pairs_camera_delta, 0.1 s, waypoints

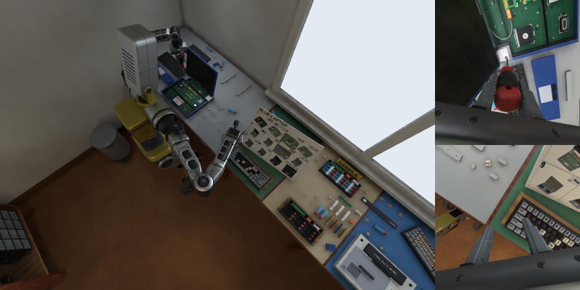R 82 -16 1207, 3 16 99, 100 3 -4, 48. L -260 -604 1456, 1 41 91, -98 19 -8, 33. Base. Camera 1268, -2 -41 -91

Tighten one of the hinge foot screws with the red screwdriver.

R: position x=+0 y=+0 z=+0 rotation rx=+0.3 ry=-0.1 rz=-0.4 | L: position x=+1 y=+0 z=+0 rotation rx=-0.9 ry=-15.7 rz=-34.8 grip=-3 | base forward=+0 left=+0 turn_left=+0.0
